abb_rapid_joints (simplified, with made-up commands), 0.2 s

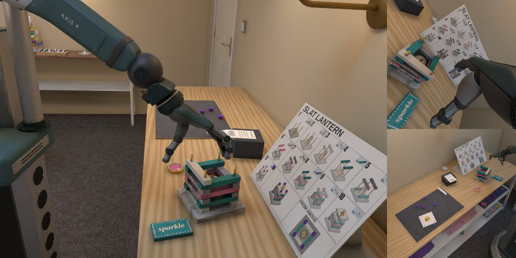R joints -87 31 94 16 -22, 89 639 197, 23 8 -97, -26 97 1, 96, tips 15 -26 115, 21 119 116, 4 120 117. Torso joints 615. Base. Camera 729 634 545, -92 -1 -39, -3 100 5
MoveAbsJ [-87.3,30.5,93.9,15.6,-22.5], v10, fine, tool0;
g_MoveTo 96.0;
Set_thumb [15.3,-25.9,115.3];
Set_index [21.5,118.9,116.1];
Set_middle [4.3,120.1,117.2];
Set_torso [615.0];
Set_base [0.0,0.0,0.0];

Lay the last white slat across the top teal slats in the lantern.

MoveAbsJ [-87.4,30.5,94.0,15.6,-22.5], v200, fine, tool0;
Set_thumb [15.7,-25.5,115.0];
Set_index [21.4,118.6,116.2];
Set_middle [4.3,120.2,117.2];
Set_base [-42.4,0.0,-0.2];
